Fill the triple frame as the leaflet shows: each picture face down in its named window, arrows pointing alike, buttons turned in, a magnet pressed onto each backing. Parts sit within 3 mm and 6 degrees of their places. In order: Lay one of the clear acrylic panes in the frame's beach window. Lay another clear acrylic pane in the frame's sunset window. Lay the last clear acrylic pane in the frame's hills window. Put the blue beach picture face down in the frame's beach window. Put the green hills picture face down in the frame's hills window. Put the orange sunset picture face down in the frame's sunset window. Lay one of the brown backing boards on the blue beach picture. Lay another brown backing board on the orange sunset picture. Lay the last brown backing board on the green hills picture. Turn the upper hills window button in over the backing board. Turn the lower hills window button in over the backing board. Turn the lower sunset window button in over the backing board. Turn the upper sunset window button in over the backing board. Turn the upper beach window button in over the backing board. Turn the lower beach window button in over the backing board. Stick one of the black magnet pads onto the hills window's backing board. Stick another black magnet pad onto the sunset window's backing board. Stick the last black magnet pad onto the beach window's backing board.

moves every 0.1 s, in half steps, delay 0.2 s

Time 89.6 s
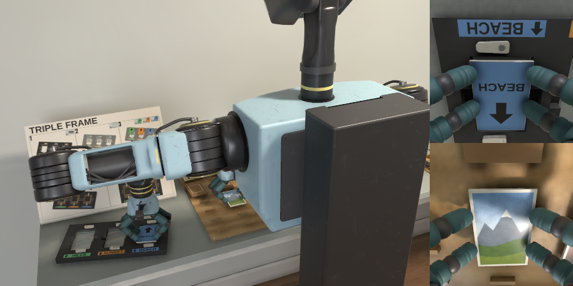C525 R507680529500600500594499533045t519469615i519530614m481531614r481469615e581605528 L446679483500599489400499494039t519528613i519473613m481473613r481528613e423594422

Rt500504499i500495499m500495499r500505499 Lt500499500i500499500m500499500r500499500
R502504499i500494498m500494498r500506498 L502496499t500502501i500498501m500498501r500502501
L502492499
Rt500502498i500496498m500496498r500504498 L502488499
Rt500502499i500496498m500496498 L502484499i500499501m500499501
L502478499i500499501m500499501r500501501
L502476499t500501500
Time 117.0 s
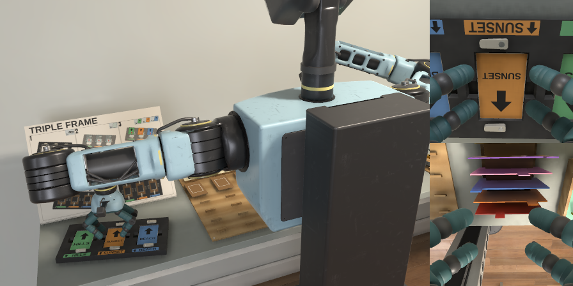C525 R571621542500600500595500532045t519470615i519530615m481530615r481470615e643590524 L424675482502599489400501494044t519531615i519470615m481470615r481531615e425591418

B526456498
B524460499
B518470499
B508485500
hold
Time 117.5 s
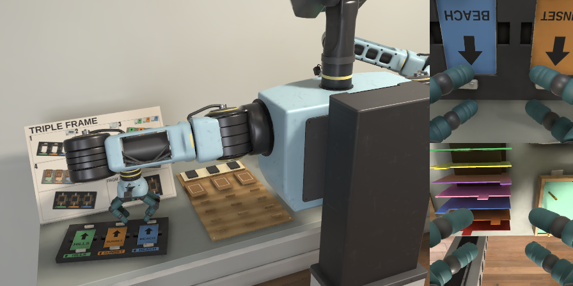C525 R587622560499600500595501532045t519470615i519530615m481530615r481470615e656590539 L439674500501599489400501495044t519531615i519470615m481470615r481531615e437591434

hold
hold
hold
hold
hold
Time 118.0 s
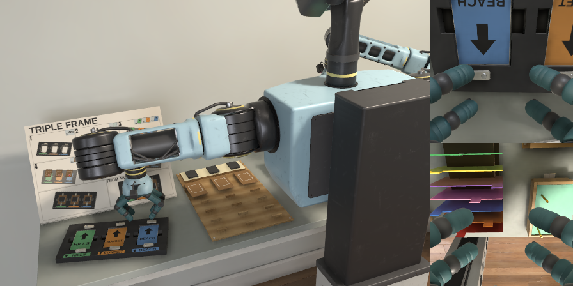C525 R588621560500600500595500532045t519470615i519530615m481530615r481470615e658590542 L440675501502599489400501494044t519531615i519470615m481470615r481531615e440591436

hold
hold
hold
hold
hold
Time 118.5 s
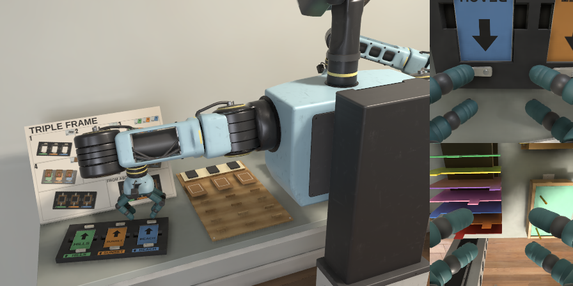C525 R588621561500600500595500532045t519470615i519530615m481530615r481470615e659590542 L441674501502599489400501494044t519531615i519470615m481470615r481531615e440591436

hold
hold
L516488507
L534480519
L569474543500498500500
